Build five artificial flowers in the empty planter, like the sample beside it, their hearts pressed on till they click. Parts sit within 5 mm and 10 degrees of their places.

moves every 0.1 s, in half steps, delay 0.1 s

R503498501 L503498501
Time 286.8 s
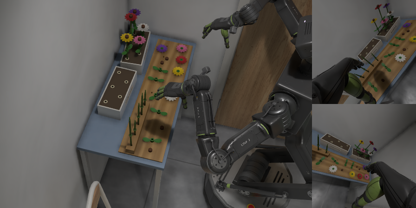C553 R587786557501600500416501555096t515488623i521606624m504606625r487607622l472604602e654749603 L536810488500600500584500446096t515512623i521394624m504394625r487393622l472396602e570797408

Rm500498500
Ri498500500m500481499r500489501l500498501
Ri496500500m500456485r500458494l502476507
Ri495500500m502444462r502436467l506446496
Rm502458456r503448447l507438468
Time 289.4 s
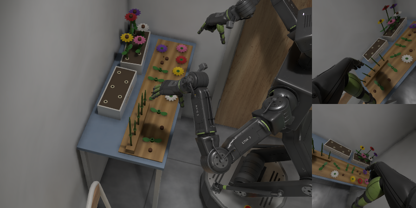C553 R576776551500600500414500551072t515488623i516605624m506543574r490540566l478539560e639740600 L529800479500600500587500450096t515512623i521394624m504394625r487393622l472396602e565787401

B543545545
B544546546
B542545545
B538541541
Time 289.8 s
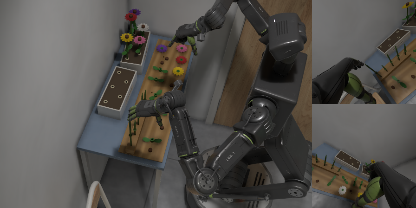C553 R542777530501600500408501539072t515488623i516605624m506543574r490540566l478539560e600740588 L504801453501600500593499462096t515512623i521394624m504394625r487393622l472396602e553787381

B533535536
L509494504 B527528528
B519519520
B509509510
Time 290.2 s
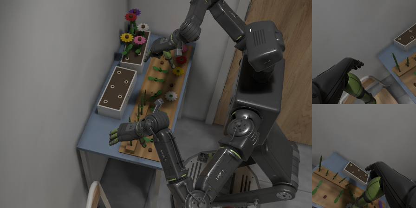C553 R519776510501600501404501529072t515488623i516605624m506543574r490540566l478539560e570740574 L489801429501600500596499472096t515512623i521394624m504394625r487393622l472396602e546787363

hold
hold
hold
hold
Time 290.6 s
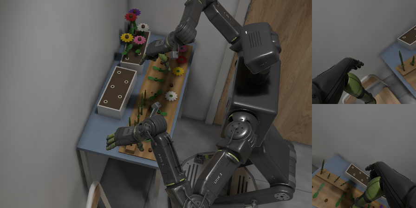C553 R516776508501600500404501527072t515488623i516605624m506543574r490540566l478539560e566740572 L489800427500600500597500474096t515512623i521394624m504394625r487393622l472396602e544787361

hold
hold
hold
hold
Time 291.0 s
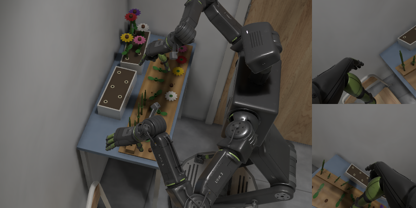C553 R515776507501600500404501527072t515488623i516605624m506543574r490540566l478539560e565740571 L487801426501600500597499474096t515512623i521394624m504394625r487393622l472396602e545787361

hold
Rt500502501i500498501 L506496484
Rt500512501i500489501 L507496462
L512492438
